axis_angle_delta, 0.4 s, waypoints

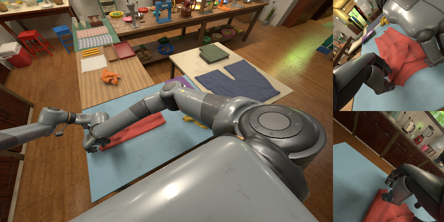R 445 228 50, 1 0 -100, 0 100 0, 26, tips 17 25 124, 25 68 125, 6 68 125, -15 69 121. L 585 223 45, -1 0 -100, 1 100 0, 26, tips 17 -26 124, 25 -68 125, 6 -68 125, -14 -68 121. Base. Camera 113 -32 689, 49 -25 -83, -46 -89 0

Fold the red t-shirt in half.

right position: 0.1 -0.5 -2.4; thumb: 0.0 0.0 0.0; index: 0.0 0.0 0.0; middle: 0.0 0.0 0.0; ring: 0.0 0.0 0.0
left position: 0.0 -0.4 -2.4; thumb: 0.0 0.1 0.0; index: 0.0 0.0 0.0; middle: 0.0 0.0 0.0; ring: 0.0 0.0 0.0
base: 0.0 0.0 0.0
